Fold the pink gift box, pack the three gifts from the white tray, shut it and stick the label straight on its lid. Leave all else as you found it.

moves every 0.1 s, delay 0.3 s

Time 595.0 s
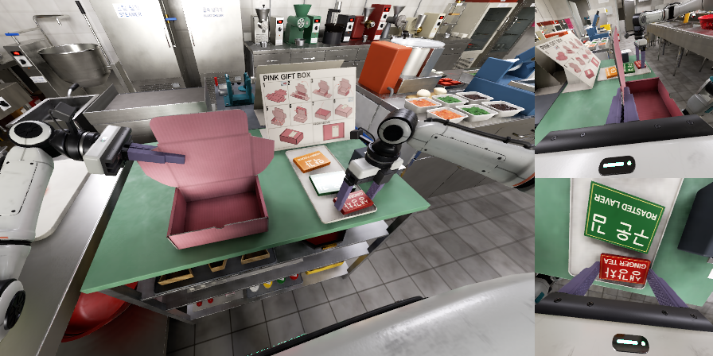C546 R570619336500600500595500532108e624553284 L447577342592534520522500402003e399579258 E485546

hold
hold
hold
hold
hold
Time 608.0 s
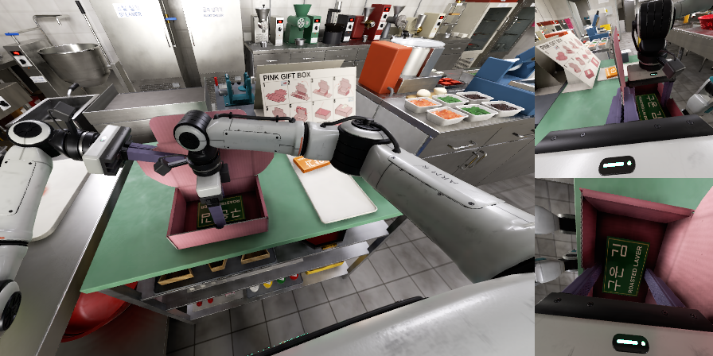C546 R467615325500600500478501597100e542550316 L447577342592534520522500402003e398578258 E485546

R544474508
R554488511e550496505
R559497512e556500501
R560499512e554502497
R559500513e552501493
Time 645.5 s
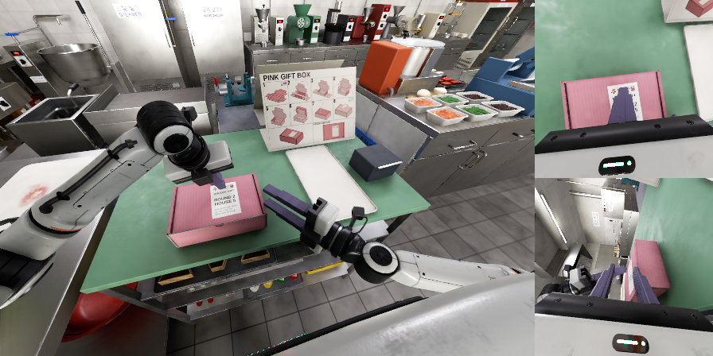C546 R502594326425506565502600494049e623580261 L468599335507591540596483523000e407569271 E485546

R531496525503500501500e509483496 L500507499
R519498515 L500505500
R506499505 L500503499
L500497497
L501490493
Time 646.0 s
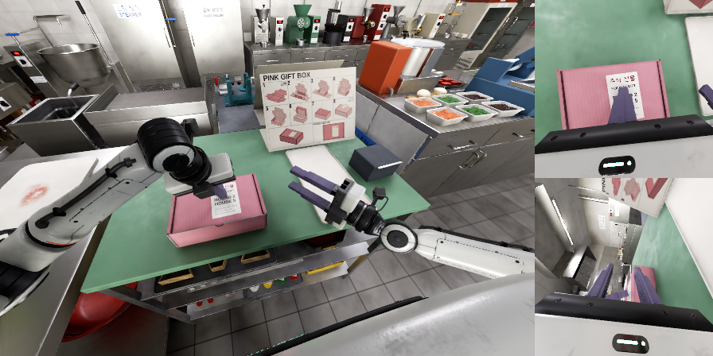C546 R519592340424501566501600500050e630570256 L469602331507591541596483523000e406571269 E485546

L505490483e497495501
L507497473e492492499
L504505479e492496497
L502509491
L501510498
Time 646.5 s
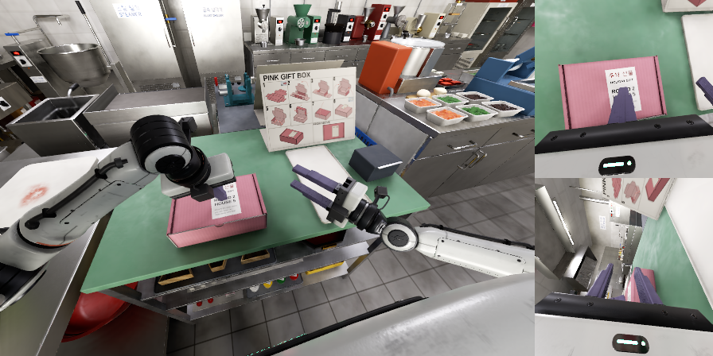C546 R520592340425500566500600500050e630569257 L471599326507591540596483523000e405570269 E485546

L500507499
L500505500
L500503500
L500495500
L498485500e495484505
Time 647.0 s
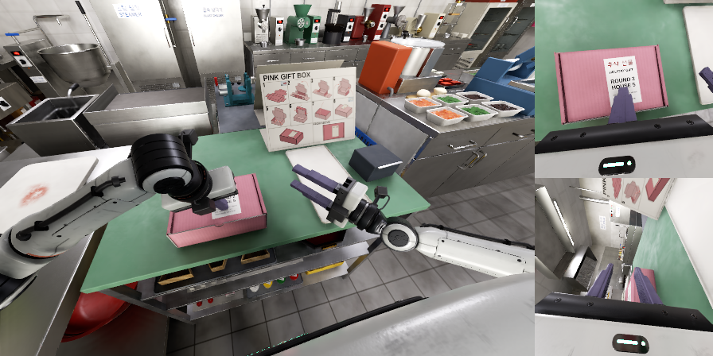C546 R520592340425500566500600500050e630569257 L471602322507591541596483523000e403570268 E485546

L485475501e483474500
L472471501500500500540e478477493
L465472502500500500540e475482487
L462476502499500500540e471475483
L460479502499500500540e472478480
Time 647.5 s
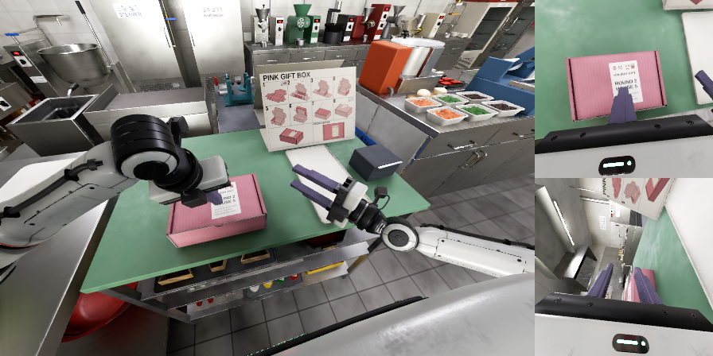C546 R520592340425500566500600500050e630569257 L467595322506591540596483524000e400564269 E485546

L458482502500500500529e475486477
L457485502
L458486503
L458487503
L460487502
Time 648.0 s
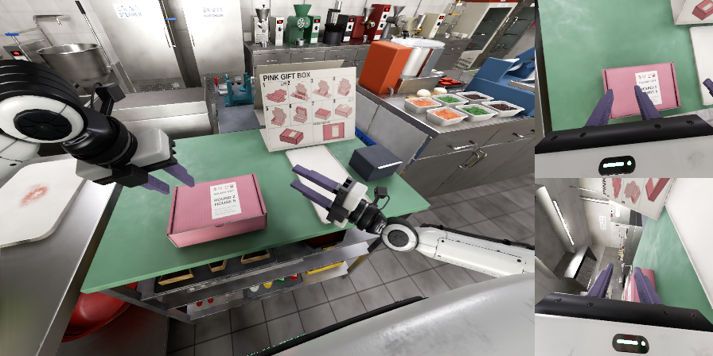C546 R520592340425500566500600500050e630569257 L445583323507591540596482523050e386553259 E485546

L476492501
L492498500
hold
hold
hold
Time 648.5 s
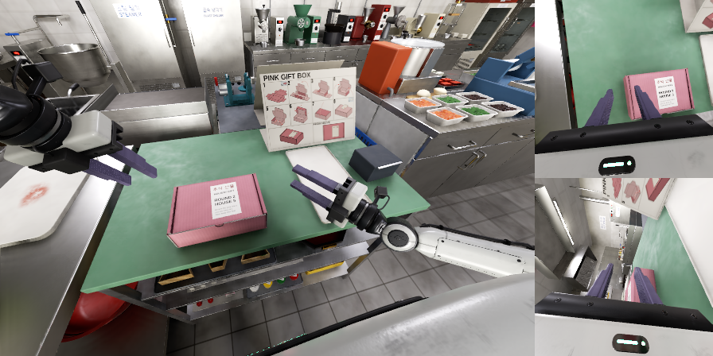C546 R520592340425500566500600500050e631569257 L427577324507591540596482523050e378550248 E485546

hold
hold
hold
hold
hold
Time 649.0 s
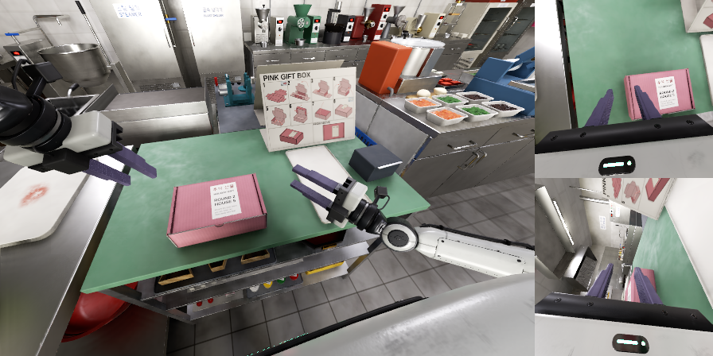C546 R520592340425500566500600500050e630569257 L427577324507591540596483523050e377550248 E485546

hold
hold
hold
hold
hold
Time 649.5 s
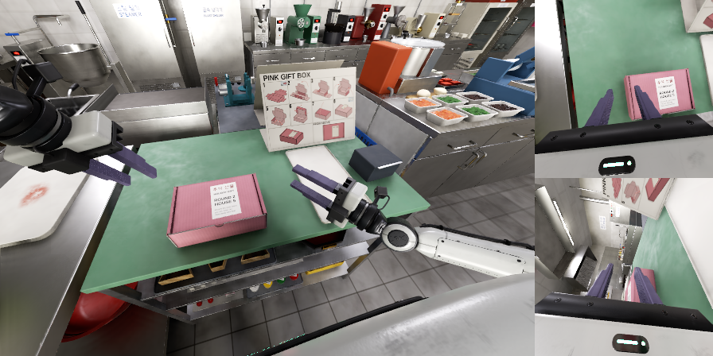C546 R520592340425500566500600500050e630569257 L427577324507591540596483523050e377550248 E485546

hold
hold
hold
hold
hold
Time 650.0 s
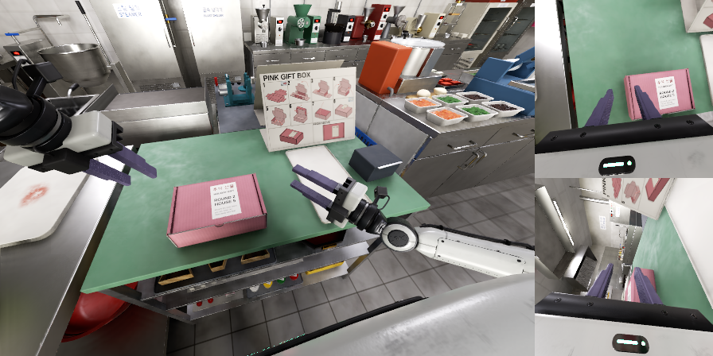C546 R520592340425500566500600500050e630569257 L427577324507591540596483523050e377550248 E485546

done
